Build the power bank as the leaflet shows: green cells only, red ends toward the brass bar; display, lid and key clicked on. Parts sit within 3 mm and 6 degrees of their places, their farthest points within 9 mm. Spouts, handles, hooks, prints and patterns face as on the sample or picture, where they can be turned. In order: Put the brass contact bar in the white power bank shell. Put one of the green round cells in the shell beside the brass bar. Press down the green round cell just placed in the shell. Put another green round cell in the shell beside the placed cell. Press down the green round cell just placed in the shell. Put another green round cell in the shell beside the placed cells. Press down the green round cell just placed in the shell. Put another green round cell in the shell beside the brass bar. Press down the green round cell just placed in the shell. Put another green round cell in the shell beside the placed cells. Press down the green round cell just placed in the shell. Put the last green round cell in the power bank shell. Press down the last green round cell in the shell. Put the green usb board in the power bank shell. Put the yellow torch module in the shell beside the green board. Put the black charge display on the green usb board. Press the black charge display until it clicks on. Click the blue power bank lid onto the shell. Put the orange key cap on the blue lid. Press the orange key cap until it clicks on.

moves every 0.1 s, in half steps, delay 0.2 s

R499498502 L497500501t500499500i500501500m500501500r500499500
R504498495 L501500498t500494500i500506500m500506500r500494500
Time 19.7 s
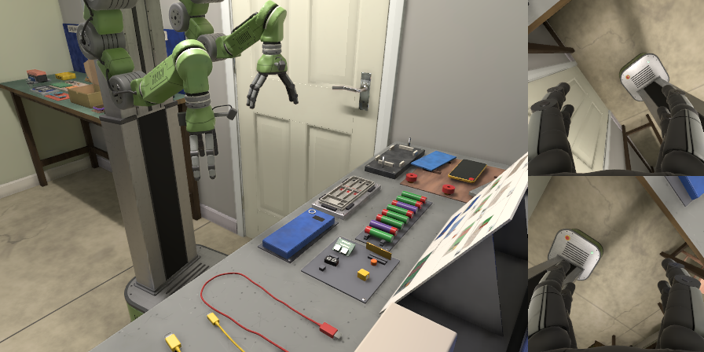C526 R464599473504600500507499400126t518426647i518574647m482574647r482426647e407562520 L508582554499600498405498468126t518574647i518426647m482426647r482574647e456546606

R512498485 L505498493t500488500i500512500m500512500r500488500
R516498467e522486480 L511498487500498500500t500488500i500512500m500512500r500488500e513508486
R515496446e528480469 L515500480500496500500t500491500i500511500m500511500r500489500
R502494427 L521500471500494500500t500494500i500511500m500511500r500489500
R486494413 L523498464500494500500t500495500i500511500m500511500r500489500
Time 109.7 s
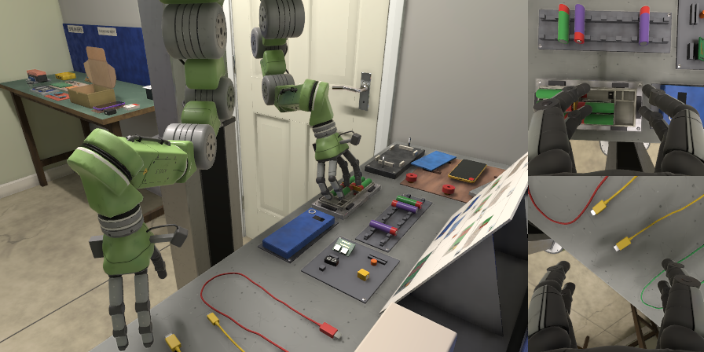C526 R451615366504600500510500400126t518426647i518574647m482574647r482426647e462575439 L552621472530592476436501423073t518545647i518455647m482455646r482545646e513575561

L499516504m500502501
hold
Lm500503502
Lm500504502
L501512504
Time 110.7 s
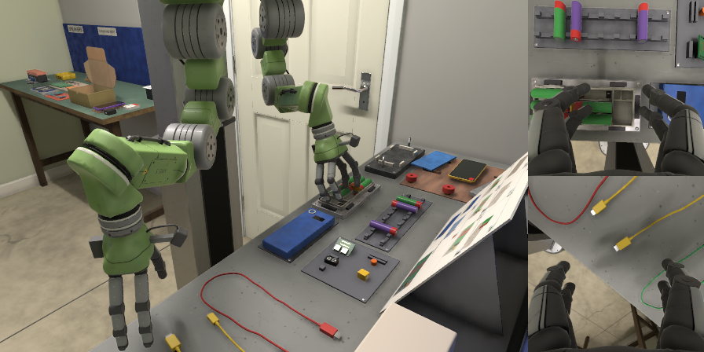C526 R451615366504600500510499400126t518426647i518574647m482574647r482426647e462575439 L552620472529592476435501424073t518545647i518455647m482457647r482545646e513574560

L533496497497532501500m500498499
L537500496498536499500m500498499
L537500496500538500500
L537500496500540500500
L539500499500540500500
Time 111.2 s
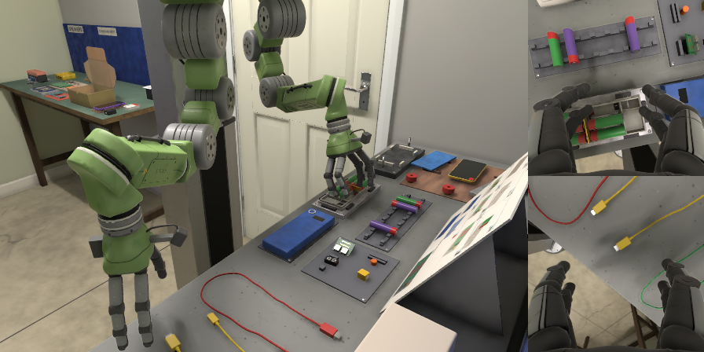C526 R451615366504600500510499400126t518426647i518574647m482574647r482426647e462575439 L560619470520592468416500446073t518545647i518455647m482456647r482545646e512576557

L539500499500540500500
L537500498498538499500
L537500498498538499500
L537500498501538498500
L537500498501538498500
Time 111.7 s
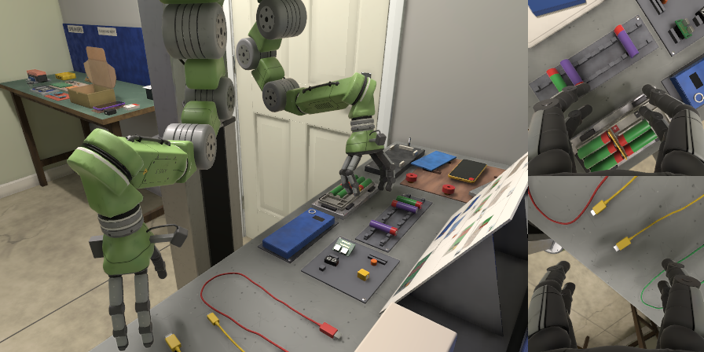C526 R451615366504600500510499400126t518426647i518574647m482574647r482426647e462575439 L570619469507592462402499481073t518545647i518455647m482455647r482545646e517577549

L536500500500538500500
L536500500500540500500
L536500500500540500500
L536500500500538500500
L538498500498538499500
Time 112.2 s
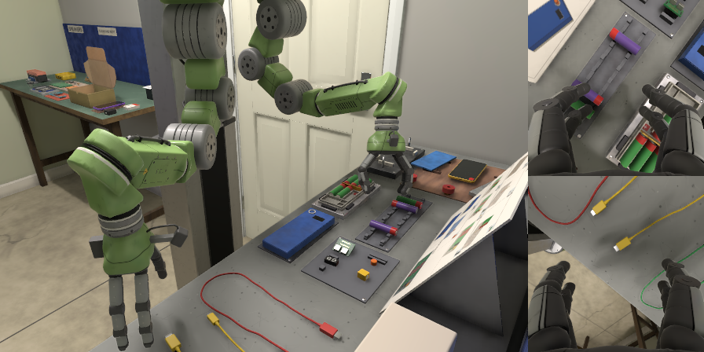C526 R451615366504600500510499400126t518426647i518574647m482574647r482426647e462575439 L580619468492592462402499518073t518545647i518455647m482455647r482545646e527576541

L538500500498538499500
L536500500500538500500
L535500502501538498500
L534498501501536498500
L527498501500528500500
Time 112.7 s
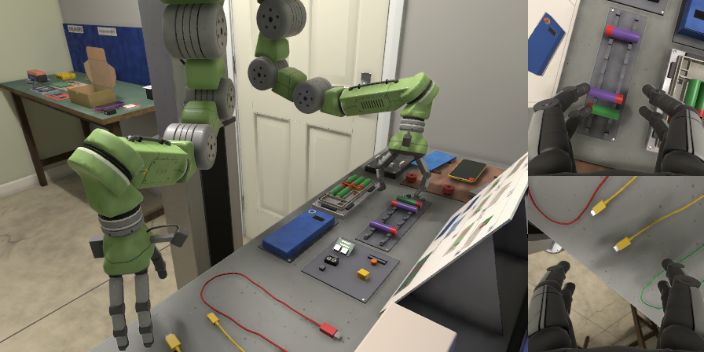C526 R451615366504600500510499400126t518426647i518574647m482574647r482426647e462575439 L590620467479592467415499552073t518545647i518455647m482455647r482545646e541572533

L518498502500518500500
L508500503500510500500
hold
hold
L501506503499502497500e500496500
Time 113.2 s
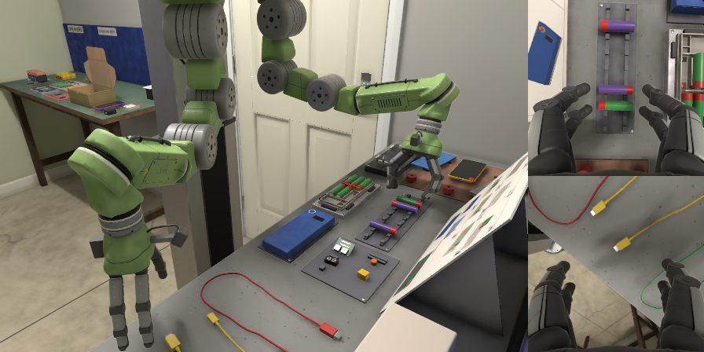C526 R451615366504600500510499400126t518426647i518574647m482574647r482426647e462575439 L594620467474592471424499565073t518545647i518455647m482455647r482545646e547570529

L504514501499504497500
L504522501500504500500
L504526501500504500500
L503522503
L501516504
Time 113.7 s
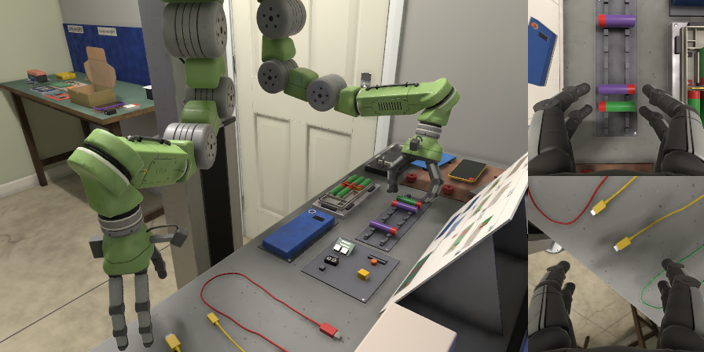C526 R451615366504600500510499400126t518426647i518574647m482574647r482426647e462575439 L595624467474592472426500568073t518545647i518455647m482455647r482545646e548571528

hold
hold
hold
L499500502
L497500501
L495498502500496500500
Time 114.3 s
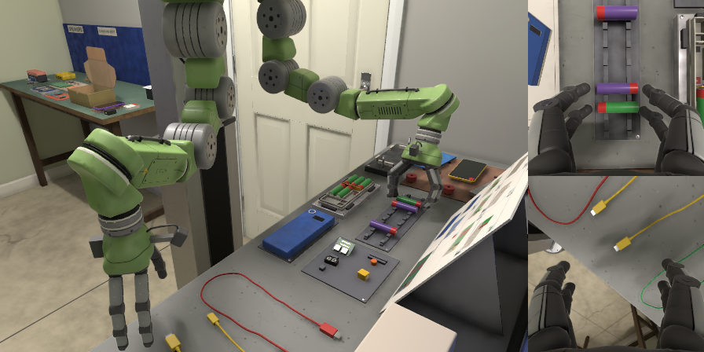C526 R451615366504600500510500400126t518426647i518574647m482574647r482426647e462575439 L595626467474592472426500568073t518545647i518455647m482455647r482545646e548572529

L492498504500492500500
L492498504500492500500
hold
hold
hold
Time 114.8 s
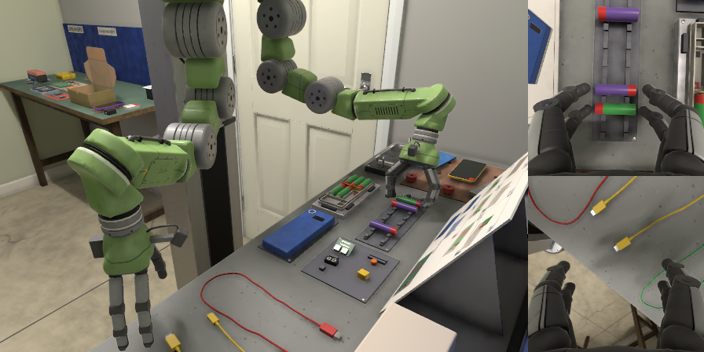C526 R451615366504600500510499400126t518426647i518574647m482574647r482426647e462575439 L594626467475592471423500564073t518545647i518455647m482455647r482545646e546572530

hold
Lt500497500i500503500m500502500r500497500
Lt500495500i500505500m500505500r500495500
Lr500495500
Lt500495500i500505500m500505500r500495500
Lt500498500i500503500r500497500
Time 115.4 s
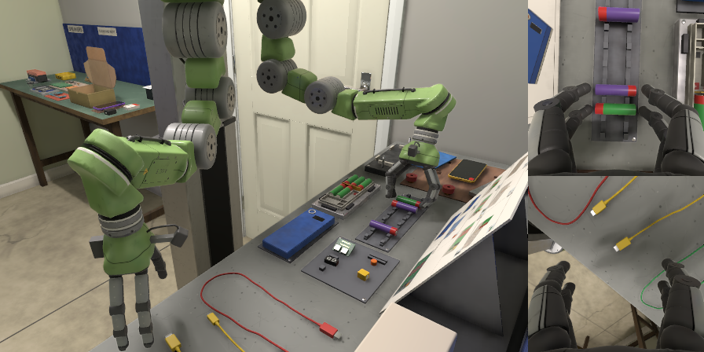C526 R451615366504600500510500400126t518426647i518574647m482574647r482426647e462575439 L594626467475592471423500564067t518541647i518458647m482458647r482542646e546572530

Lt500495499i500507499m500507499r500492499
L499498502m500507499
L499488502t500495499i500507499m500508499r500492499
L499474502t500501501i500498501m500502500r500499501
L497462503498496499500i500496501
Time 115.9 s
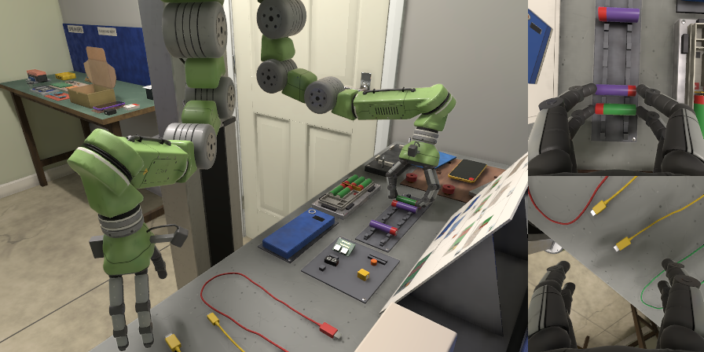C526 R451615366504600500510500400126t518426647i518574647m482574647r482426647e462575439 L594626467475592471423500564053t518535646i518466646m482461647r482538646e546572529

L490456505498490499500
L481468506501480498500t500501500i500498500m500503500r500497500
L475486506501470496500
L472496507499464496500r500496500
L471500509499462497500m500504500
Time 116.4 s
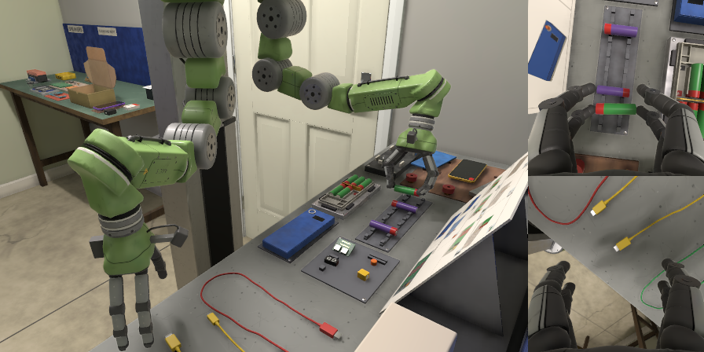C526 R451615366504600500510500400126t518426647i518574647m482574647r482426647e462575439 L591618468482593467415502552058t518537647i518463647m482461647r482540647e540570533

L470500509501462498500r500495499
L470500509501460498500
L470500509499460496500
L470500509499462496500m500505499r500495499
L470500509499462496500
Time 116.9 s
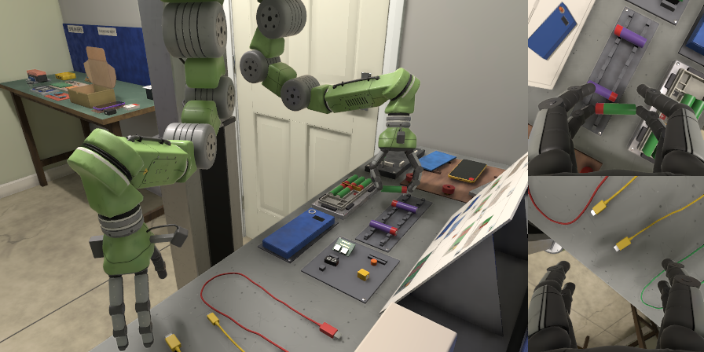C526 R451615366504600500510500400126t518426647i518574647m482574647r482426647e462575439 L583618469498593464402505518058t518537647i518463647m482461647r482539647e527573541

L470500509501462498500m500506499
L471500509501462498500
L471500509499462496500
L470500509499462496500r500494500
L469500510499460496500m500506500
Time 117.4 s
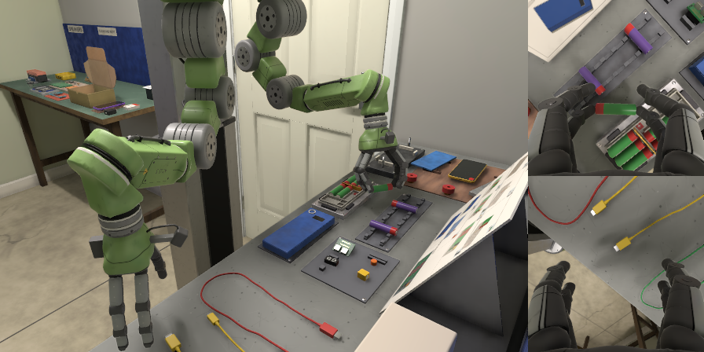C526 R451615366504600500510500400126t518426647i518574647m482574647r482426647e462575439 L576618471514593466402508482058t518537647i518463647m482461647r482539647e517573549

L471500511501462496500m500507499r500494499
L471500509501462496500r500493499
L471500509499460497500
L471500511499462497500
L471500511501462496500m500507499
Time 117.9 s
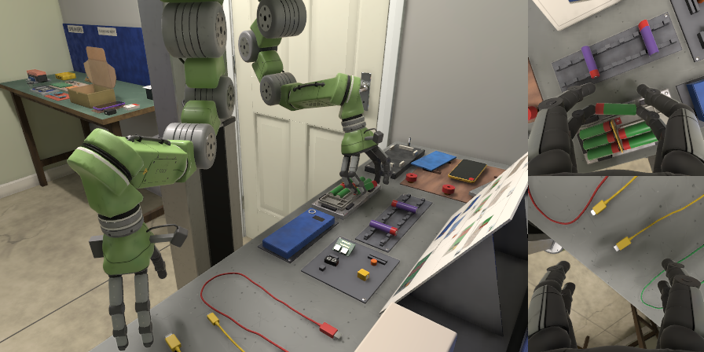C526 R451615366504600500510500400126t518426647i518574647m482574647r482426647e462575439 L568618473529592474416512447058t518537647i518463647m482462646r482539647e513572556

L471500509501462496500
L478500507499470497500m500508499r500492499
L485500507501480498500
L492500506500490500500
hold
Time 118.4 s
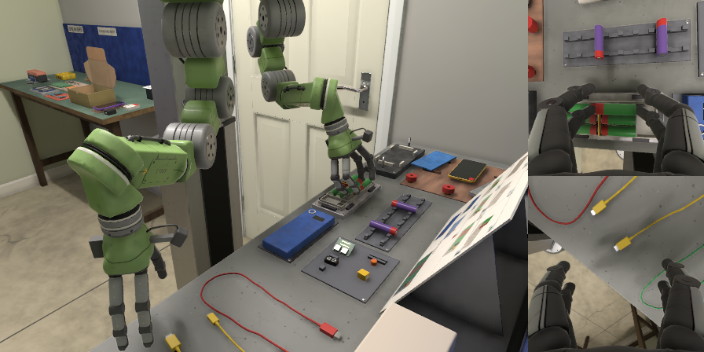C526 R451615366504600500510499400126t518426647i518574647m482574647r482426647e462575439 L562618475538591484435514425058t518537647i518463647m482462646r482539647e513570558

Lr500491499
hold
hold
L499510502m500509500
L499520502
L499522502r500490499
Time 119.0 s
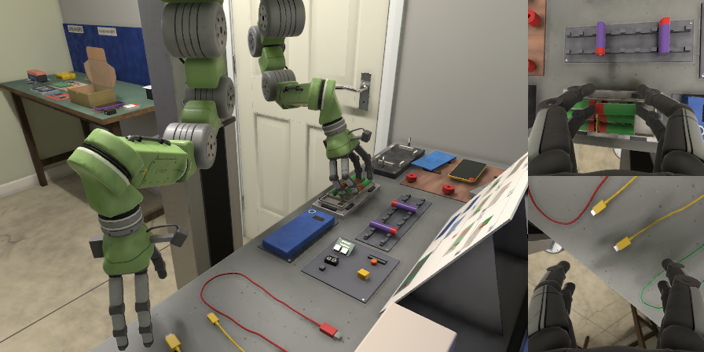C526 R451615366504600500510499400126t518426647i518574647m482574647r482426647e462575439 L562619475538591485436514424058t518537647i518463647m482462646r482539647e513571558

L499518502m500509499
L501510503
Lr500490499
L499500502
Lm500510498
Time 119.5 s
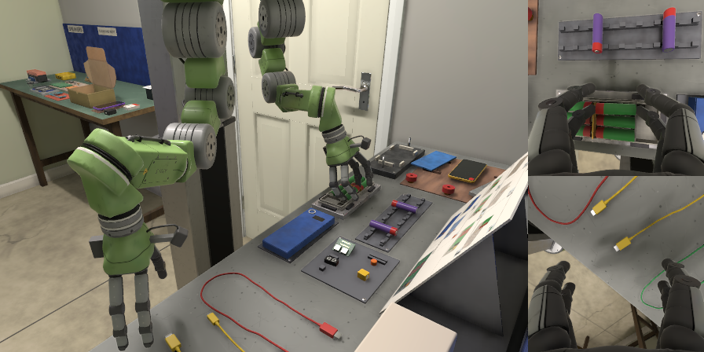C526 R451615366504600500510499400126t518426647i518574647m482574647r482426647e462575439 L562623475538591485436514424058t518537647i518463647m482462647r482538647e513572558

Lr500489499
Lt500504500i500496500m500506499r500493500
Lt500508500i500492500m500501499r500498500
Lm500500499r500499500
Lm500499500r500500499
Lm500499500r500502500
Lm500498500r500502500
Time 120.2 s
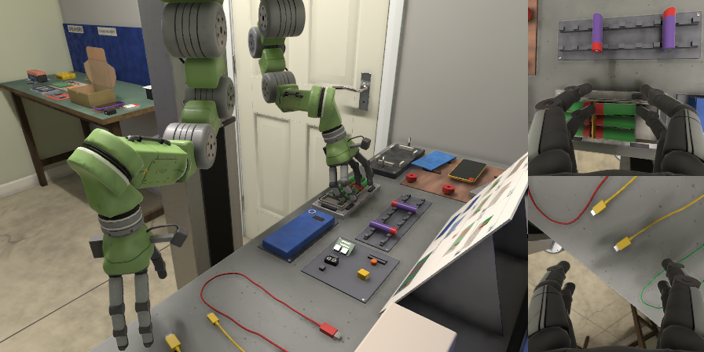C526 R451615366504600500510499400126t518426647i518574647m482574647r482426647e462575439 L562623475538591485436514424072t518544647i518456647m482460646r482539647e513572558

L499496502m500497500r500504500
L499488502m500496500r500504500
L496482499499500502500r500504500e501504496
L489486490494500506500
L482492479490500509500
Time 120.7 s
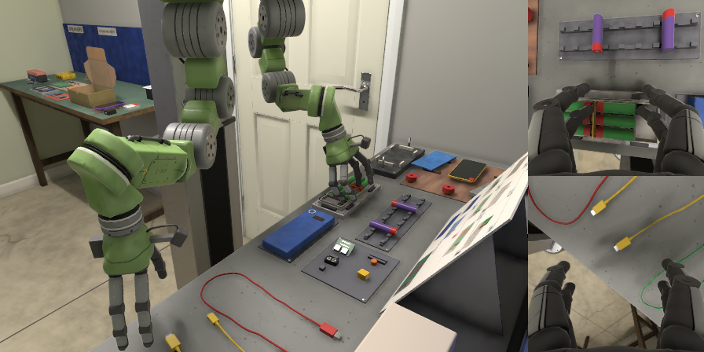C526 R451615366504600500510499400126t518426647i518574647m482574647r482426647e462575439 L562621475538591485436514424074t518545647i518455647m482457646r482543647e513572557

L478494473488500511500m500499500
L479500474488500511500
L486510485491500507500
L493516495
L495516502497500501500
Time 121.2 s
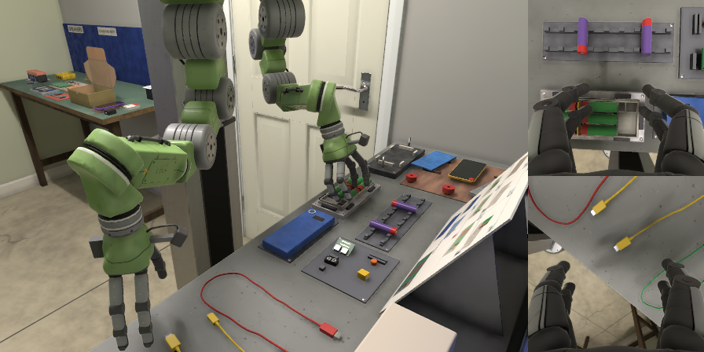C526 R451615366504600500510500400126t518426647i518574647m482574647r482426647e462575439 L557620469531592476435502424074t518545647i518455647m482455646r482544647e514572556

L498516506
L498516506m500501501
hold
hold
L501504504t500499500i500501500m500503502r500499500
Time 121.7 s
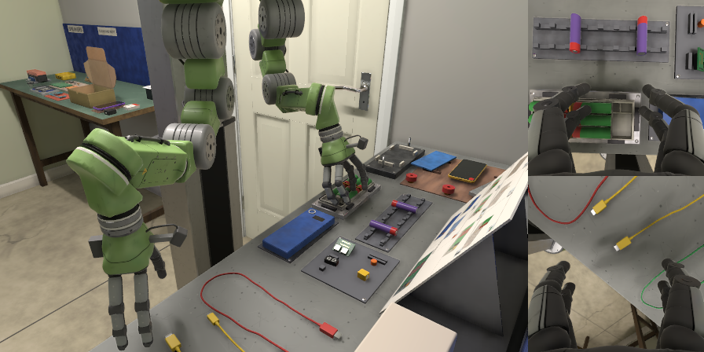C526 R451615367504600500510499400126t518426647i518574647m482574647r482426647e462575439 L556622468531592476435501424074t518545647i518455647m482454645r482544647e514573556

L501494503t500494500i500506500m500508502r500493500
L501484498499504502500t500488500i500512500m500513501r500488500
L499478491499510502500t500488500i500512500r500488500
L495486479502518501500t500488500i500512500m500512500r500489500
L492496468504528501500t500497499i500505499m500505499r500495499
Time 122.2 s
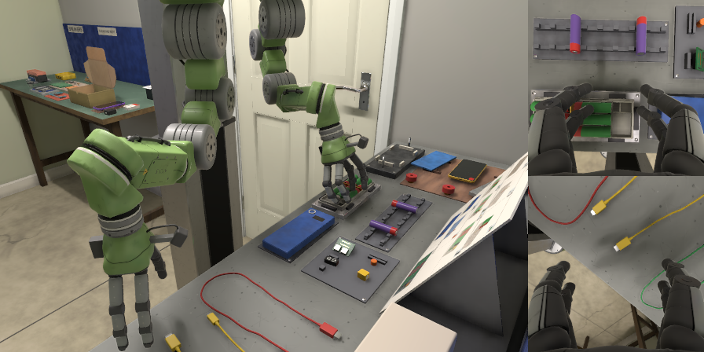C526 R451615366504600500510499400126t518426647i518574647m482574647r482426647e462575439 L556620468529592476434501425059t518537647i518462647m482462647r482537647e514572555

L490500463506534502500t500495498i500508498m500509498r500492498
L488502460506536500500t500499500i500501500m500501500r500499500
L488502460506536500500t500495499i500505499m500505499r500495499
L488502462508536501500t500500501i500500501m500500501r500501501
L488502462508536501500t500499500i500503500m500503500r500497500
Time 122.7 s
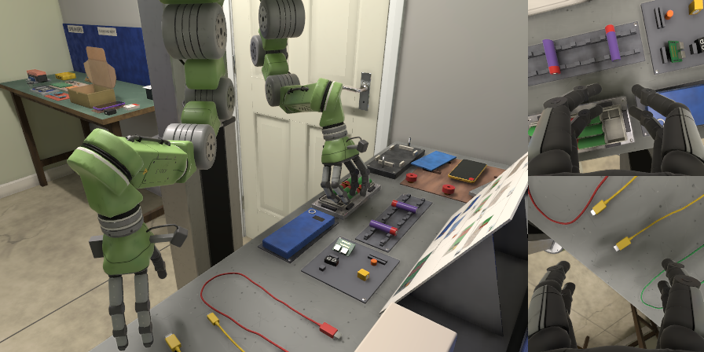C526 R451615366504600500510499400126t518426647i518574647m482574647r482426647e462575439 L553619458521594473415504447041t518529646i518472646m482472646r482528646e517572546

L488502462506536502500t500501501i500499501m500499501r500501501
L488502462506536502500m500499500
L487502464506536500500
L487500464506534500500r500501500
L487502464506534500500
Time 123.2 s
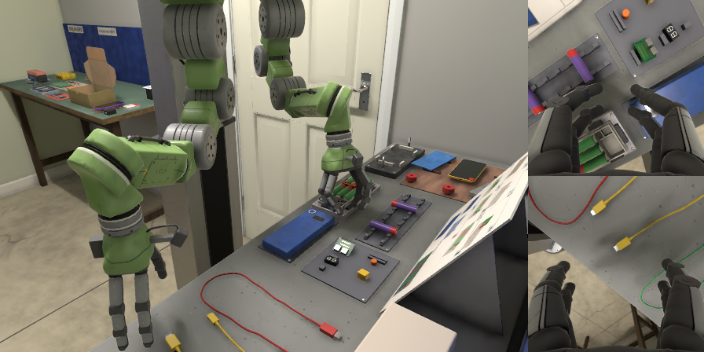C526 R451615366504600500510499400126t518426647i518574647m482574647r482426647e462575439 L550620446511596475402506479039t518528647i518473647m482473647r482527647e521572534

L486500461506536502500
L487502464506536502500
L487500464506536500500
L487500464506536500500
L487502464506536500500
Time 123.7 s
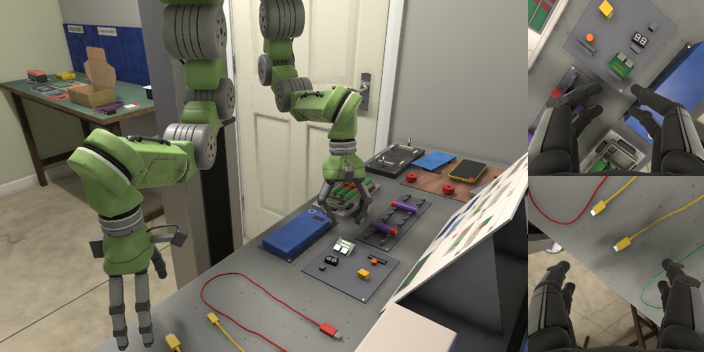C526 R451615366504600500510499400126t518426647i518574647m482574647r482426647e462575439 L546621436503598479401506513039t518528647i518472647m482472646r482528647e524569521

L486502466506536500500
L486500466506536500500
L486500466506534502500
L486502466506534502500
L488502468506534500500
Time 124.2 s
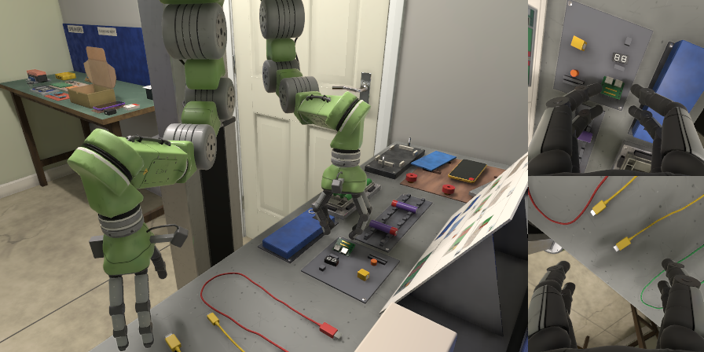C526 R451615366504600500510499400126t518426647i518574647m482574647r482426647e462575439 L543622426497599486411503546039t518528647i518472647m482472646r482528647e526565508

L491500478504526499500
L494498487502516501500
L496498494
L498498499500502500500
L499498502
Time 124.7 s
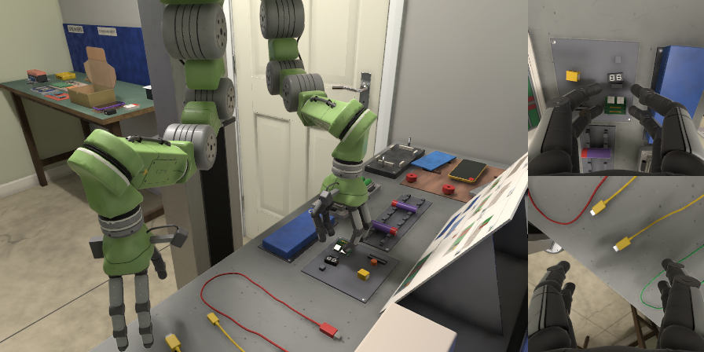C526 R451615366504600500510500400126t518426647i518574647m482574647r482426647e462575439 L540623419493599492424500565039t518528647i518472647m482472646r482528647e527562499

hold
hold
hold
L501512504e500496500
L501524504
L499528504497500501500
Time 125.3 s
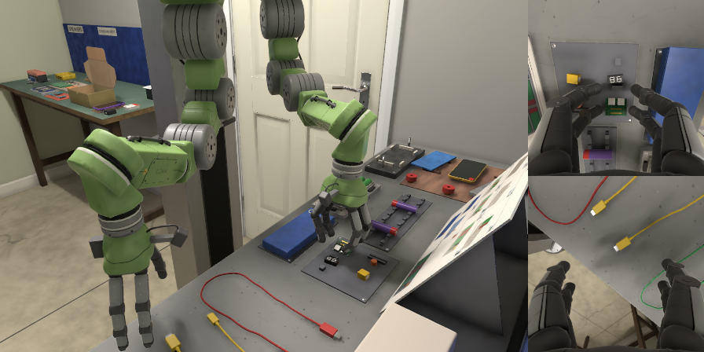C526 R451615366504600500510500400126t518426647i518574647m482574647r482426647e462575439 L540623418493599492424500565039t518528647i518472647m482472646r482528647e527562499

L499528504
L499516504
hold
hold
Lt500497500i500503500m500503500r500497500
